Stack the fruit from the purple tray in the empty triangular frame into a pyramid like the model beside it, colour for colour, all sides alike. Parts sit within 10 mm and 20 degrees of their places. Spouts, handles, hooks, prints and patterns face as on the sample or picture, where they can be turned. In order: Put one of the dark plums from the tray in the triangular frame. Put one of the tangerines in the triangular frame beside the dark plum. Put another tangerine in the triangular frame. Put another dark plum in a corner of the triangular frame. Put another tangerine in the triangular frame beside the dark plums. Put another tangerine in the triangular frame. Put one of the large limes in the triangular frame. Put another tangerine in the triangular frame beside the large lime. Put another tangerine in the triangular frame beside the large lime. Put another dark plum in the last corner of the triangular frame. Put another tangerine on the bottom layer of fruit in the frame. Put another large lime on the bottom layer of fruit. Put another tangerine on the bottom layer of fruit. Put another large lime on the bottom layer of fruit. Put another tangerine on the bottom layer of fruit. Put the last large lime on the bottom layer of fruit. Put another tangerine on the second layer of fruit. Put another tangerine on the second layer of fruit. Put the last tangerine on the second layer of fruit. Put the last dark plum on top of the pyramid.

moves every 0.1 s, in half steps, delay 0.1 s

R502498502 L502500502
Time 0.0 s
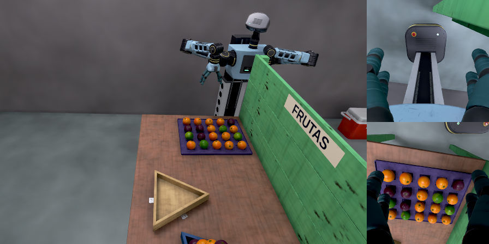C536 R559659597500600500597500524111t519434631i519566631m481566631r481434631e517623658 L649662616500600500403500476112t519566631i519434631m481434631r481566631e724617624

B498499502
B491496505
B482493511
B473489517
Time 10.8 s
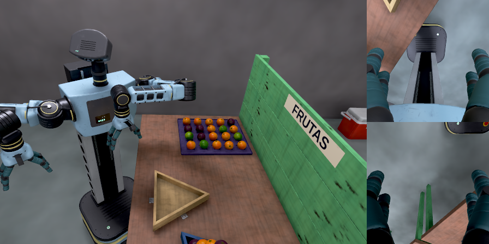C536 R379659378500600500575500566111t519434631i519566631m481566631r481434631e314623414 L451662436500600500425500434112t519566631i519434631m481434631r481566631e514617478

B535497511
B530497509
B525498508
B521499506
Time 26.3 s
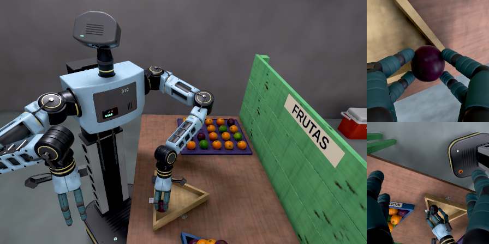C536 R430647352500600500456500590111t519434631i519566631m481566631r481434631e361625363 L494706392499594466489466407033t519525630i519475631m481474631r481525631e532628472

L508542505500502500500
L504540502r500491497
L500534502
L500526502
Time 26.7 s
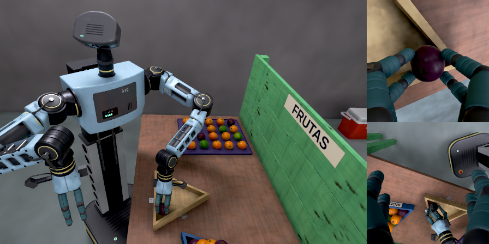C536 R430647352500600500456500590111t519434631i519566631m481566631r481434631e361625363 L495713392499594466488466407033t519525630i519475631m481474631r481525631e531632472

L500516504i500508498
hold
hold
hold
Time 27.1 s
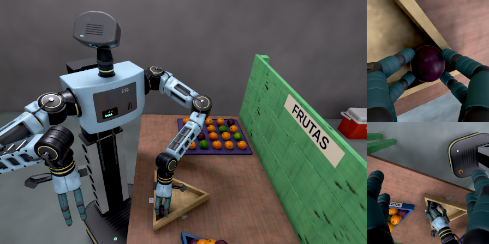C536 R430647352500600500456500590111t519434631i519566631m481566631r481434631e361625363 L495716392499594466488466407033t519525630i519475631m481474631r481525630e531633472

Lt500497500i500506499m500506499r500493499
Lt500499500i500502500m500502500r500498500
Lt500501500i500499500m500499500r500501500
Lt500503500i500497500m500496500r500503500
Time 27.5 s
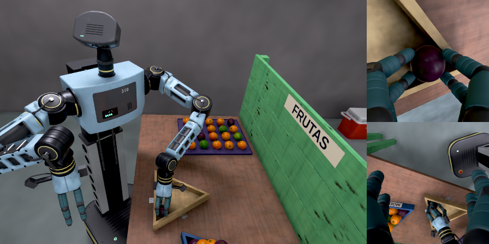C536 R430647352500600500456500590111t519434631i519566631m481566631r481434631e361625363 L495716392499594466488466407035t519526631i519475631m481474631r481527631e531633472

Li500496500
Li500497500
L500500502m500499500
hold
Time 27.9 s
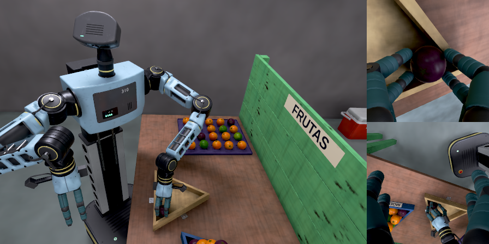C536 R430647352500600500456500590111t519434631i519566631m481566631r481434631e361625363 L495716392499594466488466407040t519528631i519471631m481471631r481529631e531633472

L500496504
L499480510
L502460518
L509438537t500501500
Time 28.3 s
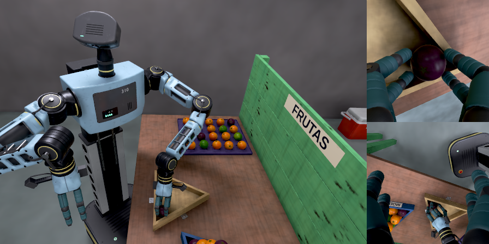C536 R430647352500600500456500590111t519434631i519566631m481566631r481434631e361625363 L495713393499594466488466407041t519528631i519471631m481471631r481529631e532632473

L517428558502498502500t500506500i500494500m500495500r500505500
L531432581506496503500
L543446596510494503500r500505500e538456584
L552462607512494501500t500502500e533462594
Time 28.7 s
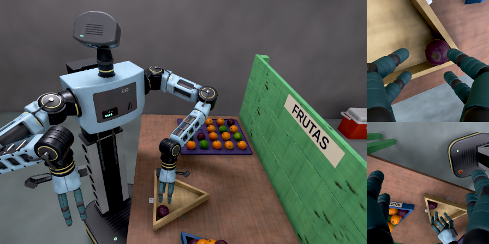C536 R430647352500600500456500590111t519434631i519566631m481566631r481434631e361625363 L499702405499595468490468406051t519534631i519466631m481467631r481533631e538625485

L556474612514494501500e527466599
L558482614514494501500
L557488616514492501500
L555492618514492501500
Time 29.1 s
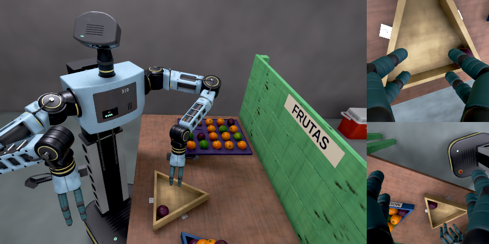C536 R430647352500600500456500590111t519434631i519566631m481566631r481434631e362625363 L511698428500597475495475403052t519534631i519466631m481466631r481534631e542620504

L551496619514492501500
L547498621516492501500
L543498623516492501500
L539498622516492501500
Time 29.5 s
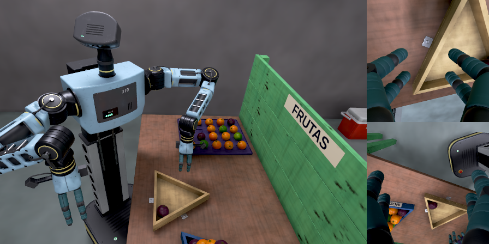C536 R430647352500600500456500590111t519434631i519566631m481566631r481434631e362625363 L518697446500598482499482402052t519534631i519466631m481466631r481534631e540619526

L537496624514494501500
L533498624514494501500
L530498625514492501500
L530500625514492499500
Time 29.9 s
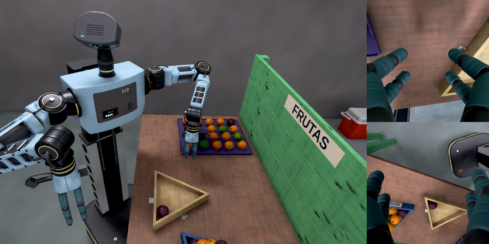C536 R430647352500600500456500590111t519434631i519566631m481566631r481434631e362625363 L525697468499599489504489401052t519534631i519466631m481466631r481534631e530621547

L528502627514492499500
L524510627514492499500e408506584
L518518626514492501500e405508573
L509532615
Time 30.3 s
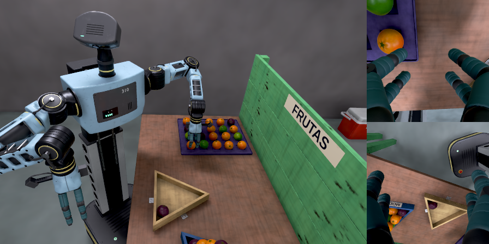C536 R430647352500600500456500590111t519434631i519566631m481566631r481434631e362625363 L529698490500600497508497400052t519534631i519466631m481466631r481534631e513622563

L501544600508498499500
L496552568
L495548536
L497532512
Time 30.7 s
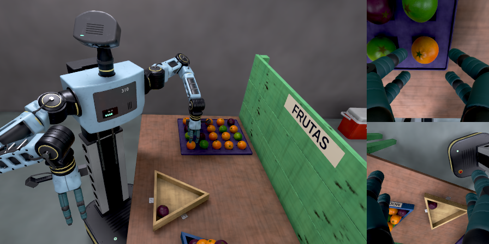C536 R430647352500600500456500590111t519434631i519566631m481566631r481434631e362625363 L529706503500600500509500400052t519534631i519466631m481466631r481534631e504621569

hold
L500504502500500500500
hold
hold
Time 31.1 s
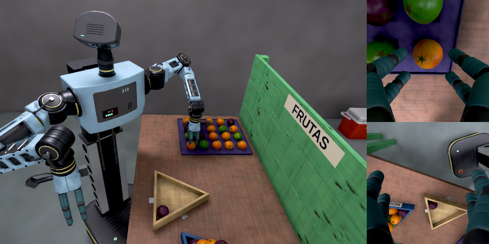C536 R430647352500600500456500590111t519434631i519566631m481566631r481434631e362625363 L529708504500600500509500400052t519534631i519466631m481466631r481534631e505621568

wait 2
L498498500
L498498498
hold
L498500500
hold
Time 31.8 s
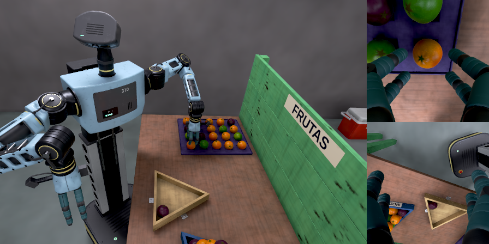C536 R430647352500600500456500590111t519434631i519566631m481566631r481434631e362625363 L529708503500600500509500400052t519534631i519466631m481466631r481534631e505621568

hold
L498512502
L498526504t500496500i500504500m500503500r500496500
L498538504i500505500m500505500r500495500e523496488
L498538502i500503500m500503500r500497500e532490483
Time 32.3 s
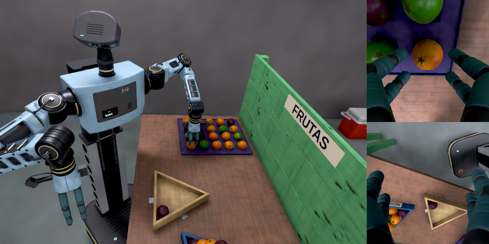C536 R430647352500600500456500590111t519434631i519566631m481566631r481434631e362625363 L529711504500600500509500400049t519533631i519467631m481467631r481533631e507621567

L498534502t500497500i500505500m500505500r500495500
L498526502t500500501i500500501m500500501r500500501
L498516502m500499500
Lt500501500i500499500r500501500
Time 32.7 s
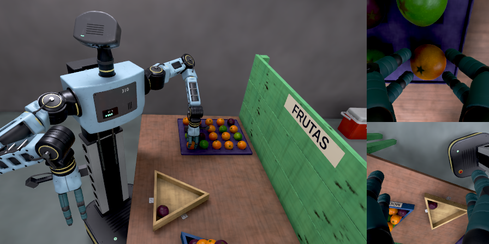C536 R430647352500600500456500590111t519434631i519566631m481566631r481434631e362625363 L529718504500600500509500400044t519531632i519470631m481470631r481530631e511620565

Lm500499500
Lt500494500i500506500m500505500r500494500
Lt500495500i500505500m500505500r500495500
Lt500495500i500505500m500505500r500495500
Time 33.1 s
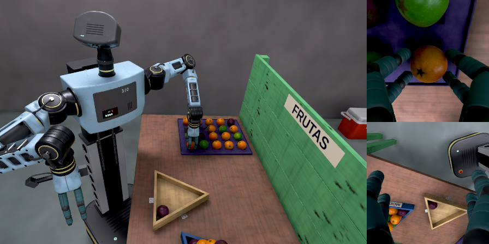C536 R430647352500600500456500590111t519434631i519566631m481566631r481434631e362625363 L529718504500600500509500400040t519528631i519472631m481471631r481528631e511620565

Lt500499500i500501500m500501500r500499500
Lt500496499i500506499m500505499r500494499
Lt500492498i500512497m500511497r500489497
L498496500t500493498
L498474500
L500448496m500509498
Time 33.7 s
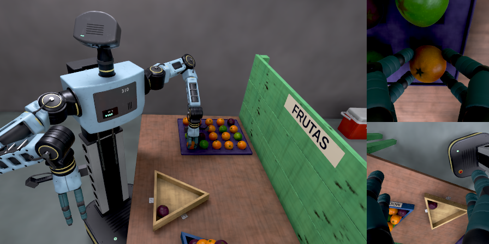C536 R430647352500600500456500590111t519434631i519566631m481566631r481434631e362625363 L529717504500600500509500400035t519525631i519474631m481474631r481525631e511620565

L502422478498498500500
L503410452496496498500
L504418420494494497500
L502436394490490495500
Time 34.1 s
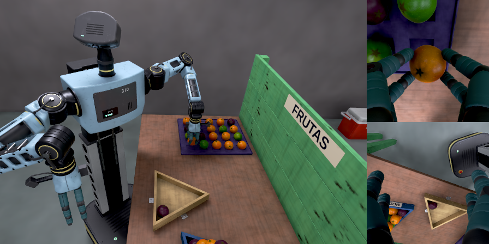C536 R430647352500600500456500590111t519434631i519566631m481566631r481434631e362625363 L529704498501600499511498401034t519525631i519474631m481474631r481525631e510619566

L499456377488488495500
L494470371486488495500
L488482368486488495500
L482490368486488495500
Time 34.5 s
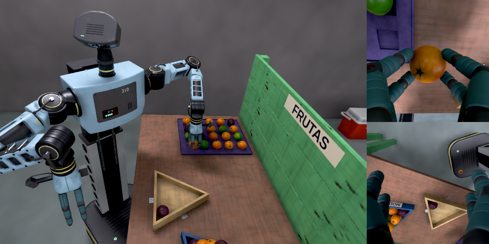C536 R430647352500600500456500590111t519434631i519566631m481566631r481434631e362625363 L530697477504600493517492402034t519525631i519474631m481474631r481525631e526620552

L478494367486488495500e580500379
L476496369484488495500e566494374
L472496371484488495500
L466496372484488495500
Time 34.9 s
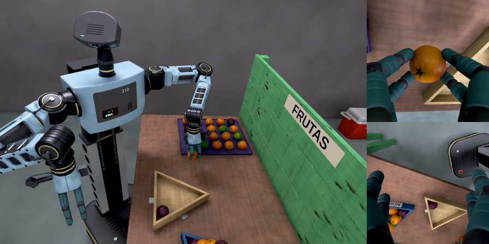C536 R430647352500600500456500590111t519434631i519566631m481566631r481434631e362625363 L526696450509598485525483405034t519525631i519474631m481474631r481525631e539620530

L460496374484488497500
L453498375484488497500
L449500377484490497500
L445504378484490497500e492516369
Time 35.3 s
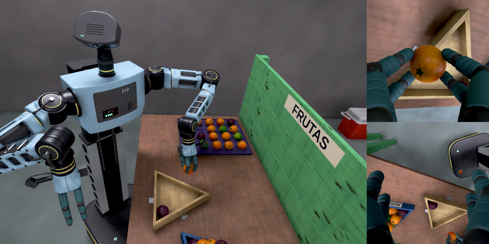C536 R430647352500600500456500590111t519434631i519566631m481566631r481434631e362625363 L519695430512597478531476408034t519525631i519474631m481474631r481525631e542622507

L443512380484490497500e482518372
L443522384486490497500e471526377
L447546399490492497500e464536390
L456568417492496499500e460546410
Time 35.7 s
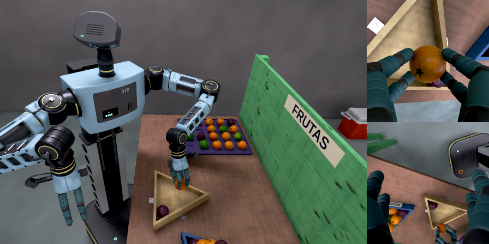C536 R430647352500600500456500590111t519434631i519566631m481566631r481434631e362625363 L510698408515595472536468412034t519525631i519474631m481474631r481525631e538626484

L472580451e467544441
L488578481496500500500e478546474
L498564500e487534489
L502546504
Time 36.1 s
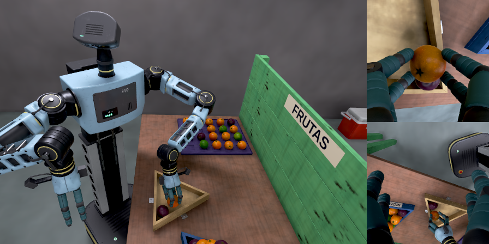C536 R430648351500600500456500590111t519434631i519566631m481566631r481434631e361625363 L505711399516594470537466413034t519525631i519474631m481474631r481525631e533633477

L502524504
hold
hold
hold
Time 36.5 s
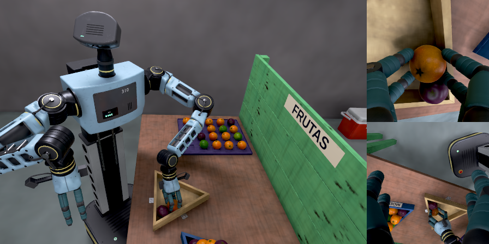C536 R430647352500600500456500590111t519434631i519566631m481566631r481434631e362625363 L505716399516594470537466413034t519525631i519474631m481474631r481525631e533635476

hold
hold
hold
L502500504
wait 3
Lt500496499i500508498m500507498r500493498
Lt500499500i500503500m500502500r500498500
Lt500501500i500499500m500499500r500501500
Lt500503500i500497500m500497500r500503500
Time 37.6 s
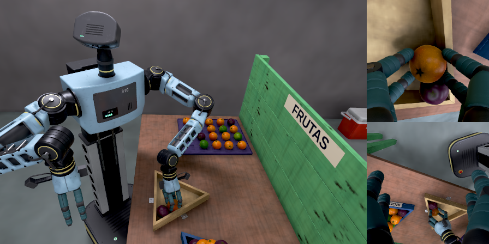C536 R430647352500600500456500590111t519434631i519566631m481566631r481434631e362625363 L505716400516594470537466414037t519526631i519473631m481473631r481527631e533635477

Lt500503500i500496500m500496500r500503500
Lm500497500
Lm500499500
Lr500501500
L500496504
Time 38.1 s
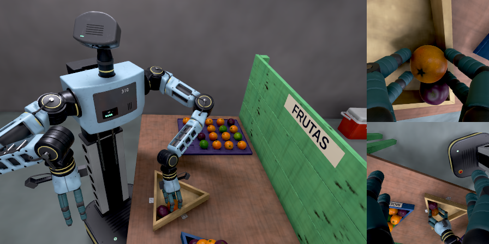C536 R430647352500600500456500590111t519434631i519566631m481566631r481434631e362625363 L505716400516594470537466413042t519529631i519470631m481470631r481529631e533635477

L497478510
L496458520t500501500
L500434540
L510424563502502500500t500505500i500495500m500495500r500505500
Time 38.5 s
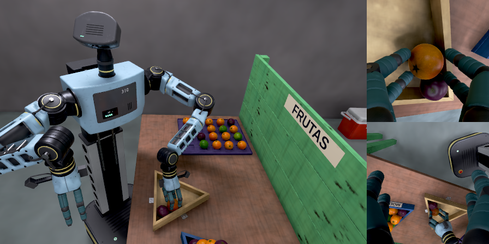C536 R430647352500600500456500590111t519434631i519566631m481566631r481434631e362625363 L505711401516594470537466414043t519529631i519470631m481470631r481530631e535632480

L530430587506504501500t500505500
L546446605510508503500
L562464614512510503500e527460617
L567476617514510503500
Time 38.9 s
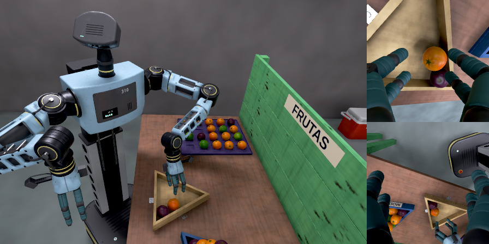C536 R430647352500600500456500590111t519434631i519566631m481566631r481434631e361625363 L512699419514595473534469411052t519534631i519465631m481466631r481534631e541624497

L570486615514510503500
L572492615514510503500
L574496615514510503500
L573496617514510503500
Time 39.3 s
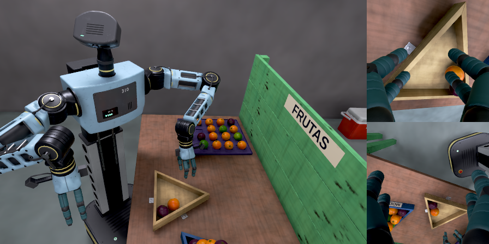C536 R430647352500600500456500590111t519434631i519566631m481566631r481434631e361625363 L523697437511597478529476407053t519534631i519465631m481466631r481534631e541621520

L573498617514512503500
L574496615514512503500
L574498615514512503500
L576496616514510505500
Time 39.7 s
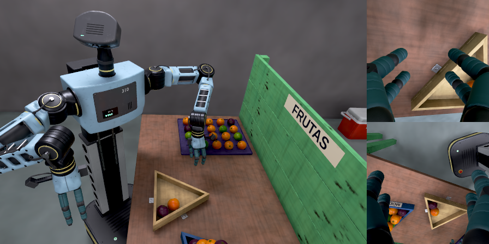C536 R430647352500600500456500590111t519434631i519566631m481566631r481434631e361625363 L537697460507599486522484404053t519534631i519465631m481465631r481534631e534620541

L576498616514510505500
L574498615514510505500
L574498615512510503500
L574500615512510503500e456506542
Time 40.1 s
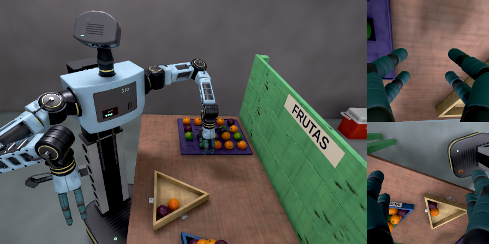C536 R430647352500600500456500590111t519434631i519566631m481566631r481434631e362625363 L551696480503600492516492402053t519534631i519465631m481465631r481534631e524620553

L574506615512510503500e465508535
L572514611512510503500e474510524
L566530605510508503500
L558544592
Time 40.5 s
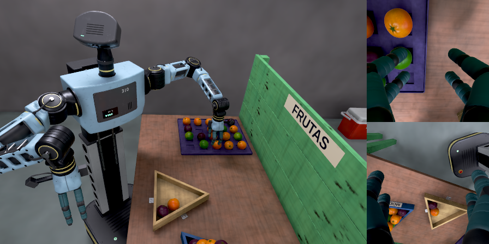C536 R430647352500600500456500590111t519434631i519566631m481566631r481434631e362625363 L562698497500600498511498401053t519534631i519465631m481465631r481534631e519621559

L538552564504502500500
L519552536
L505536513
hold
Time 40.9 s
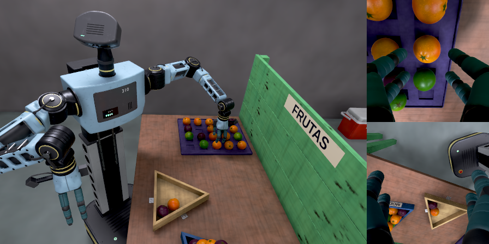C536 R430647352500600500456500590111t519434631i519566631m481566631r481434631e362625363 L569707508499600500510500400053t519534631i519465631m481465631r481534631e520621558

hold
hold
hold
hold
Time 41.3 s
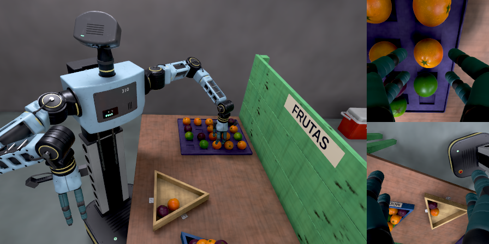C536 R430647352500600500456500590111t519434631i519566631m481566631r481434631e362625363 L569708508500600500510500400053t519534631i519465631m481465631r481534631e520621558

hold
L498498498
hold
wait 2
L496512500
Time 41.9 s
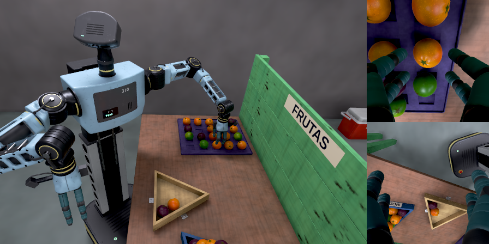C536 R430647352500600500456500590111t519434631i519566631m481566631r481434631e362625363 L568708508500600500510500400053t519534631i519465631m481465631r481534631e520621558

L496526500500502500500t500497500i500504500m500504500r500497500
L496538502i500506500m500505500r500495500
L498542502i500503500m500503500r500497500
L498536502t500497500i500505500m500504500r500495500
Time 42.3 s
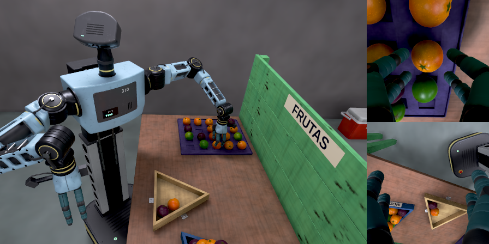C536 R430647352500600500456500590111t519434631i519566631m481566631r481434631e362625363 L568715508500600500509500400046t519531631i519469631m481469631r481531631e522621556

L498526500t500499500i500500499m500500501r500499500
L498514502i500499500r500501500
Li500499500m500499500
Lr500501500
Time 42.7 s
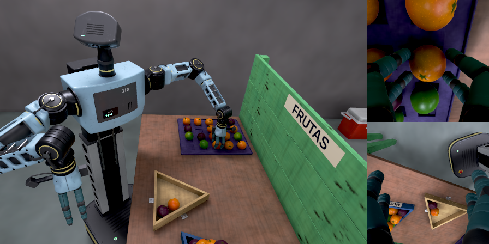C536 R430647352500600500456500590111t519434631i519566631m481566631r481434631e362625363 L568718508500600500509500400045t519531631i519469631m481469631r481531631e524621554

Lt500495500i500505500m500506499r500495500
Lm500505500r500495500
Lt500495500i500505500m500505500r500495500
Lt499500500i500502500m500499500r500495500
Lt500498500i500503500m500503500r500498500
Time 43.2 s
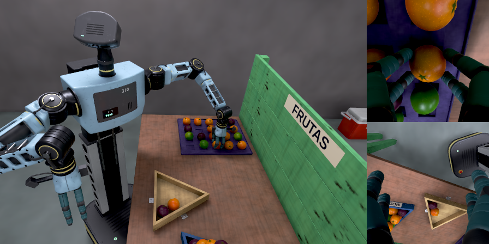C536 R430647352500600500456500590111t519434631i519566631m481566631r481434631e362625363 L568718508500600500509500400038t519527631i519473631m481473631r481527631e524621554

Lt500495499i500508498m500508498r500493498
L498496500t500493498i500511497m500512497r500491497
L498476500
L496450498r500491498
